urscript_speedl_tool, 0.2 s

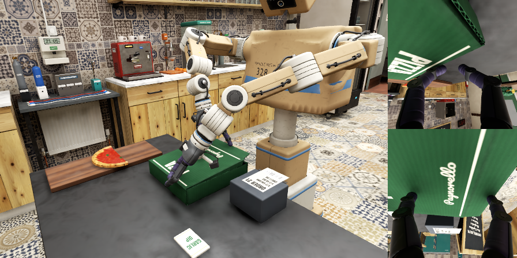R 60 381 815, 22 93 -30, 81 0 59, 126, tips 0 -74 146, 0 74 147. L -90 399 649, -61 79 5, -8 0 -100, 21, tips 0 19 146, 0 -19 146. Base. Camera 465, -2 35 94, 100 4 0

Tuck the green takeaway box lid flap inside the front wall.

speedl(in_tool([0.019, 0.013, 0.052, 0.33, -0.01, -0.13]), a=5) # right
rq_move(0) # right
set_thumb([0.000, 0.000, 0.000]) # right
set_index([0.000, 0.000, 0.000]) # right
speedl(in_tool([0.006, -0.002, 0.005, 0.00, 0.00, 0.00]), a=5) # left
rq_move(211) # left
set_thumb([0.000, 0.000, 0.000]) # left
set_index([0.000, 0.000, 0.000]) # left
set_base([0.000, 0.000, 0.00])
